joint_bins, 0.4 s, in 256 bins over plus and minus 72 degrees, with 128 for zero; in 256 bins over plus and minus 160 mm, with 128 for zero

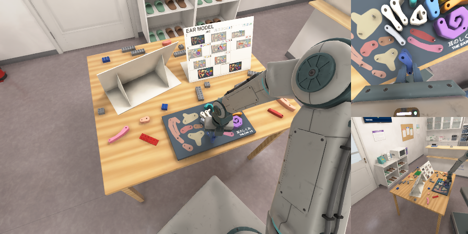R joints -36 42 18 118 -30 25 32, 336 342 74, 0 -1 -100, 72 -70 1, 16. Torso joints 521. Base. Head 48 58. Camera -30 201 788, 35 39 -85, 74 -67 0

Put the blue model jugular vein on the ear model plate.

128 128 128 128 128 128 128 17 128 128 128 128 128 128
